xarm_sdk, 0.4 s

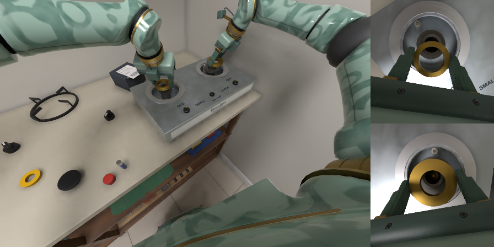R 662 -379 126, 35 21 -91, 49 -87 -1, 75. L 579 -103 130, 34 -19 -92, -50 -87 0, 57. Base. Camera 178 -29 407, 55 -23 -80, -38 -93 0
right.set_servo_cartesian([662.0, -378.8, 126.1, -179.2, -24.2, 29.0])
right.set_gripper_position(580)
left.set_servo_cartesian([579.1, -102.9, 129.9, 180.0, -22.9, -29.7])
left.set_gripper_position(441)
base.move(0.0, 0.0, 0.0)

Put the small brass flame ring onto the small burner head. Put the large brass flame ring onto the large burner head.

right.set_servo_cartesian([661.1, -378.5, 127.9, -179.5, -24.4, 29.2])
right.set_gripper_position(481)
left.set_servo_cartesian([591.3, -108.0, 127.6, 180.1, -23.3, -30.3])
left.set_gripper_position(338)
base.move(-0.1, 0.0, 0.0)
